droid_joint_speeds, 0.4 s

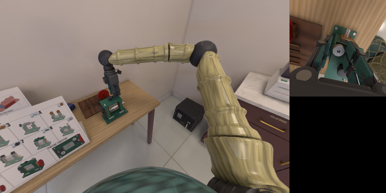R joints 111 23 79 100 109 84 136, 696 62 945, -1 0 -100, -88 -48 1, 35. Torso joints 502. Camera 133 -19 1359, 74 -17 -65, -23 -97 0

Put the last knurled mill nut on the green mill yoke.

[0.19, 0.02, 0.10, -0.01, 0.20, 0.15, 0.00, 0.69, 0.000]
